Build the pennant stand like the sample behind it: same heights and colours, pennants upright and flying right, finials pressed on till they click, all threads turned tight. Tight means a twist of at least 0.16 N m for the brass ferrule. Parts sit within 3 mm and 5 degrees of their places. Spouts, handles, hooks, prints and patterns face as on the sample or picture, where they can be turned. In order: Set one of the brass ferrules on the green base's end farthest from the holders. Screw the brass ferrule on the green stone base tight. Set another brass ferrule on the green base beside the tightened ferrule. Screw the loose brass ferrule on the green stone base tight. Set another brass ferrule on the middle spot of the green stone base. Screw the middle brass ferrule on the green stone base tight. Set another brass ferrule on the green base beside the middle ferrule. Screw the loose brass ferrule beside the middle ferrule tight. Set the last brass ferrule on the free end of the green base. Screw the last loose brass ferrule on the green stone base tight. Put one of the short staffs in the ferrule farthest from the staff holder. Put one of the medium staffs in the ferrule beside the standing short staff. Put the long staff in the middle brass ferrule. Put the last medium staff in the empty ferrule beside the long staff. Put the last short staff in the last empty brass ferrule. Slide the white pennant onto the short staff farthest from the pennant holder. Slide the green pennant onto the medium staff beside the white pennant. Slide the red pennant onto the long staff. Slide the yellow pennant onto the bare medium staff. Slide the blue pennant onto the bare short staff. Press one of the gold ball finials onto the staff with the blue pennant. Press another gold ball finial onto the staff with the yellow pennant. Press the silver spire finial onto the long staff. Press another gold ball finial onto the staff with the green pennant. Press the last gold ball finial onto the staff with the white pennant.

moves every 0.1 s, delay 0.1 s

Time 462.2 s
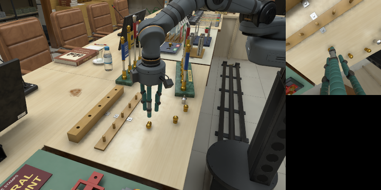C531 R508613410501600504518495598038e554516431

R497505496
R498502498
hold
hold
hold
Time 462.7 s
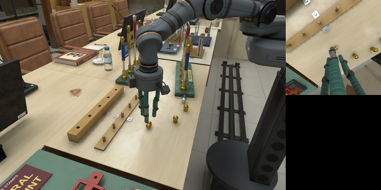C531 R507615408501600504520496598038e554518431

R501504500
R502510499
R503518499500501500500
R503522499
R502522500
